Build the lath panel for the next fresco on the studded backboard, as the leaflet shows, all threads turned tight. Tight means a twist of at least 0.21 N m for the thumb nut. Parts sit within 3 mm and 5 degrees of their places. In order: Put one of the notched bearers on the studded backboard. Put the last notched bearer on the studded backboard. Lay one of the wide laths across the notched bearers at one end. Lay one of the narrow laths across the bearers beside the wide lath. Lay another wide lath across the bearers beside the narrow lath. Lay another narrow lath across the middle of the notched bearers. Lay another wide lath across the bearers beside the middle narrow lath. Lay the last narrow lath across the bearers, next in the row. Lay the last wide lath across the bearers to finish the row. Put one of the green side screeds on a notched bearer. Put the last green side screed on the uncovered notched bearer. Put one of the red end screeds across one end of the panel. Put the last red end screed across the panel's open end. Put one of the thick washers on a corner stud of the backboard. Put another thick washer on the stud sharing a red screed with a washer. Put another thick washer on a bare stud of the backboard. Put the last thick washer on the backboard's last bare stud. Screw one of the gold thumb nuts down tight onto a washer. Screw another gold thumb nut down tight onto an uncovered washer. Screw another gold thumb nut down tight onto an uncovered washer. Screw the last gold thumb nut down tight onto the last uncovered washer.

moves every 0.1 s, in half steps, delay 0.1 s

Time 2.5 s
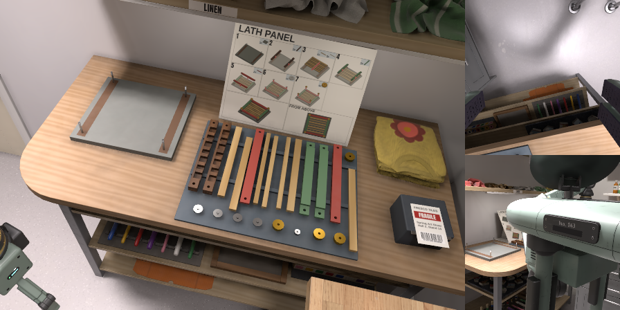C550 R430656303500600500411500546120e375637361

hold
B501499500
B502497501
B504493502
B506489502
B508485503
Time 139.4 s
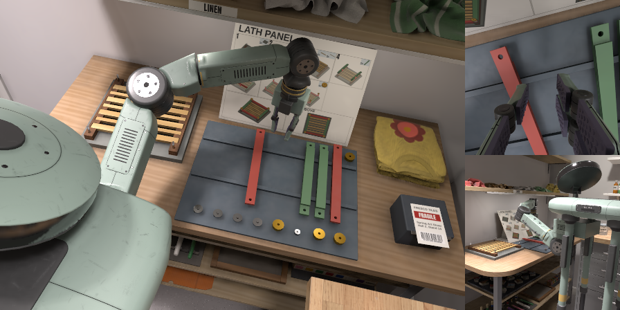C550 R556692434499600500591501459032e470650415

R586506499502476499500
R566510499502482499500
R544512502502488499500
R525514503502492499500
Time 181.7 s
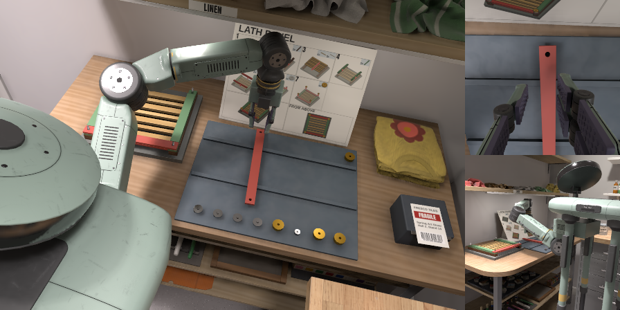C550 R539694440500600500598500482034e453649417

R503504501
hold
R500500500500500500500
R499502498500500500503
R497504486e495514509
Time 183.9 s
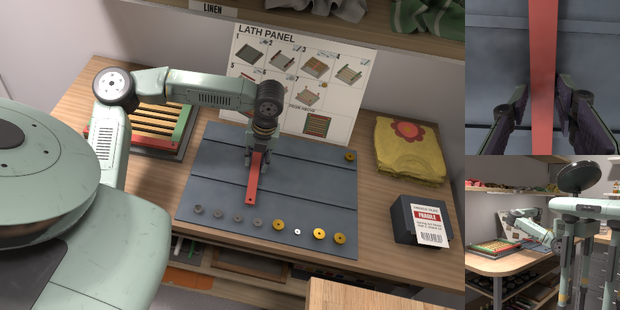C550 R536710416500600501599500484030e446655420

hold
hold
hold
hold
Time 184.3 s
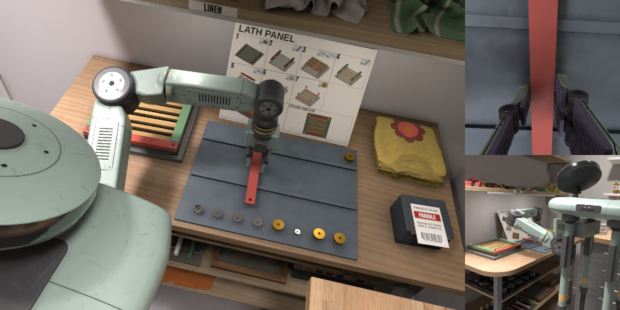C550 R536710416500600501599500484026e446655420

R500486500
R498468501
R497448503500496500500e500490496
R489438509500490500500e498502501
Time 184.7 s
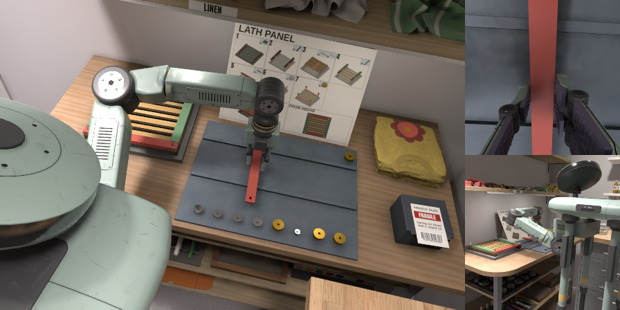C550 R536706417500600501599500485025e446653420

R466436523498480501500e476500499
R441442539498472501500e451488492
R422464551500468500500e430488488
R412486560500466500500
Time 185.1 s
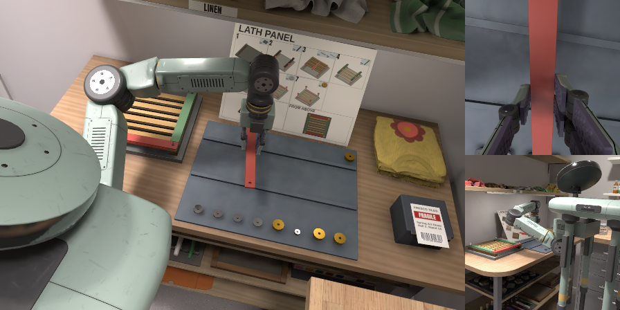C550 R529694421500600500600500498025e441653419

R407498562501462502500
R407500562501460502500
R408500561500460500500
R409500563500460500500
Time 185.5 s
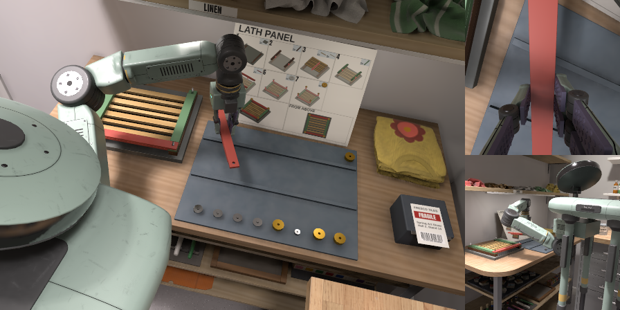C550 R510693434500600500597500525025e424652415

R407500564501458502500
R407500562501456502500
R408500561500456500500e450506477
R407500562500456500500e455508480
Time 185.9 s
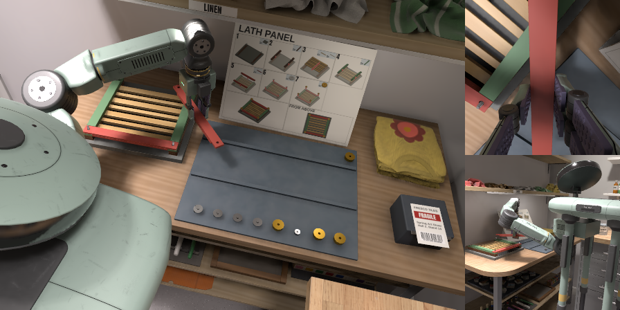C550 R490693447500600500584500554025e410652410

R408500561501458502500
R410500560501460502500
R408500561501460502500
R408500561500460500500
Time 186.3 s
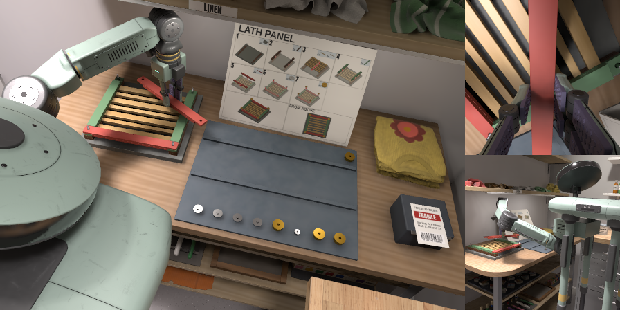C550 R467693462500600500560500580025e400653405

R408498561500460500500
R408500561501462502500
R416500558503468501500
R419500555503470501500
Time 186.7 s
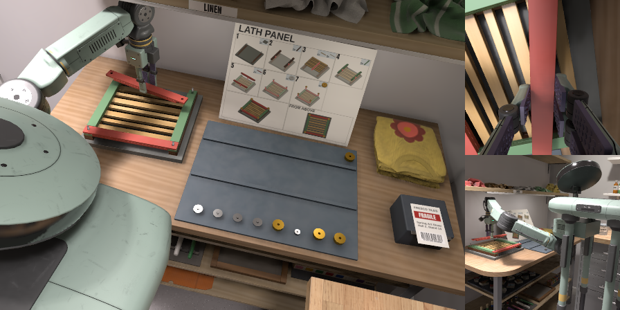C550 R450693474501600499537500593025e398654403

R432500545501476502500
R446500537501482502500
R465500525501490502500
R476500516500494500500
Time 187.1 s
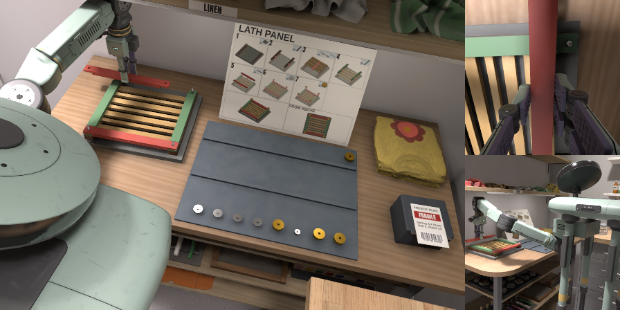C550 R435693484500600500520500598025e399655404

R489500509
hold
R502500499503500501500
hold
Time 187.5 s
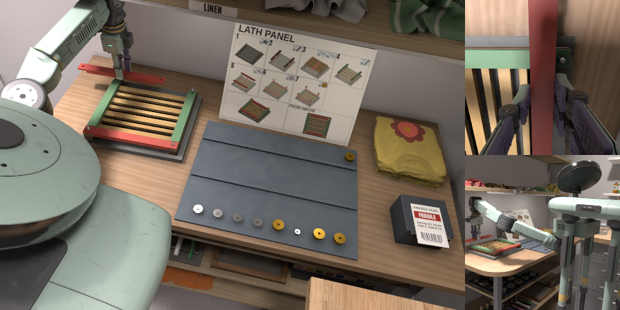C550 R432693486500600500517500599025e399655405

R500500500500500500500
hold
hold
R513500501
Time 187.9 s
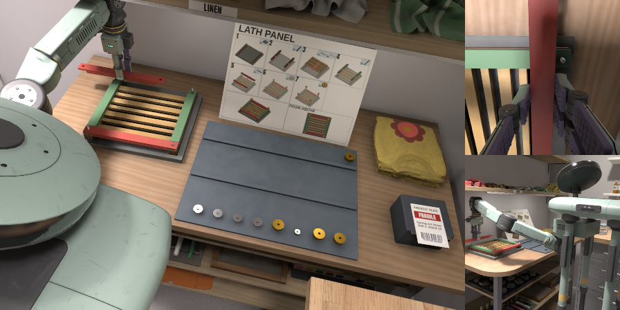C550 R432693486500600500517500599025e399655405

R529500503
R546502507
R557502507
R568502507
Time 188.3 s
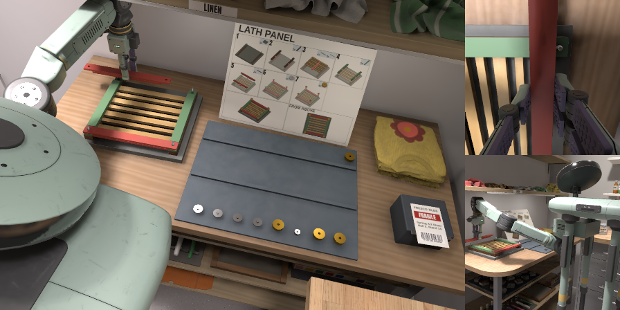C550 R437693487500600500517500599025e402655407

R572504507
R563508507
R550510506
R531512502
